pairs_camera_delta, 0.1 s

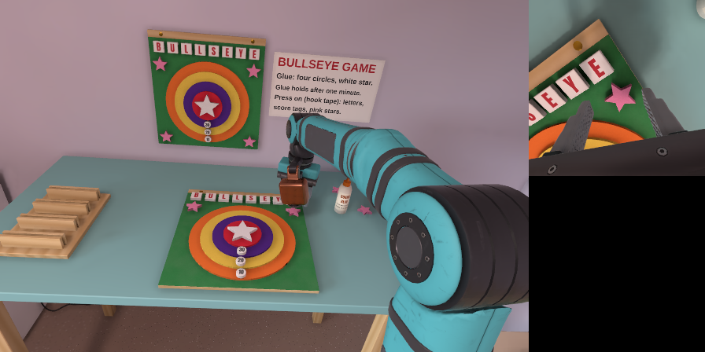R 90 68 951, -7 85 52, 94 23 -24, 61. Camera 600, 8 -85 -52

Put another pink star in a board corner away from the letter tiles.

position x=+33 y=-53 z=+28 rotation rx=-1.2 ry=+12.4 rz=+7.4
